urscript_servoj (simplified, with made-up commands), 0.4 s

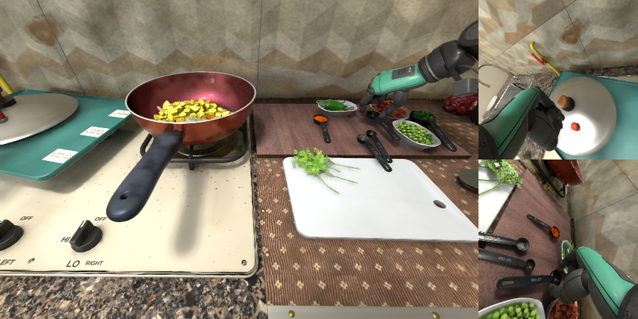R joints 115 51 -92 55 116 -64 -71, 713 -365 46, 30 -15 -94, 44 90 -1, 15, tips 15 26 124, 15 68 125, 7 45 65, -10 42 58, -22 41 53. L joints 108 55 -48 66 42 -103 36, 617 517 196, -2 0 -100, -71 -70 2, 0, tips 21 -44 81, 18 -48 124, 6 -44 74, -10 -40 66, -22 -38 60. Torso joints 130. Base. Head 0 24. Camera 218 0 304, 76 0 -65, 0 -100 0
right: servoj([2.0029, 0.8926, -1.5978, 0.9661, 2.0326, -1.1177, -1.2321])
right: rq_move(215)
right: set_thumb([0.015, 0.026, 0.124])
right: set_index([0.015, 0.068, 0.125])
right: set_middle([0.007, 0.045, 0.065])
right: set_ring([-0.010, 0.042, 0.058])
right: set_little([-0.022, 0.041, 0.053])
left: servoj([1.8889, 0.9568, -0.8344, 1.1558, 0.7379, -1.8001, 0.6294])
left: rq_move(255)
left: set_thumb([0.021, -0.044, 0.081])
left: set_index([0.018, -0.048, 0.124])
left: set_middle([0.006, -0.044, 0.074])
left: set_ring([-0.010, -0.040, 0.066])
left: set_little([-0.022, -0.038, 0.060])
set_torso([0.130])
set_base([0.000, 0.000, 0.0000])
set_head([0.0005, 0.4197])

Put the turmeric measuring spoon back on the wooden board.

right: servoj([2.0011, 0.9041, -1.6555, 0.9786, 2.0757, -1.0718, -1.2565])
right: rq_move(255)
right: set_thumb([0.015, 0.034, 0.123])
right: set_index([0.016, 0.060, 0.124])
right: set_ring([-0.011, 0.042, 0.058])
right: set_little([-0.021, 0.041, 0.053])
left: servoj([1.8904, 0.9567, -0.8342, 1.1564, 0.7376, -1.8013, 0.6292])
left: set_thumb([0.022, -0.045, 0.081])
left: set_index([0.017, -0.047, 0.124])
set_base([0.000, 0.000, -0.0004])
